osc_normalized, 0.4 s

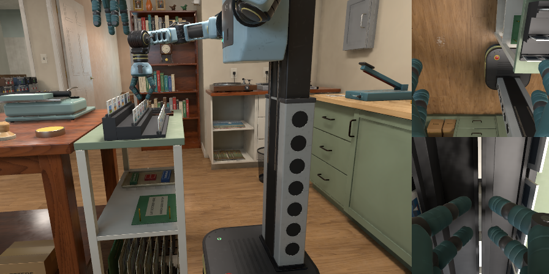R 436 -172 910, -1 0 -100, -100 -1 1, 16, tips 19 -16 131, 19 16 131, -19 16 131, -19 -16 131. L 438 269 1114, 0 0 -100, 0 -100 0, 112, tips 19 66 131, 19 -66 131, -19 -66 131, -19 66 131. Base. Camera 293 964 1005, -9 -97 -24, -99 10 -2

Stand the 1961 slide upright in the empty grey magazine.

[-0.002, 0.000, -0.127, 0.000, 0.000, 0.000, 0.93, 0.000, 0.042, -0.005, 0.000, -0.042, 0.000, 0.000, -0.042, 0.000, 0.000, 0.042, 0.000, 0.000, 0.000, 0.000, 0.000, 0.000, 0.000, -1.00, 0.000, 0.000, 0.000, 0.000, 0.000, 0.000, 0.000, 0.000, 0.000, 0.000, 0.000, 0.000, 0.000, 0.000, 0.000]
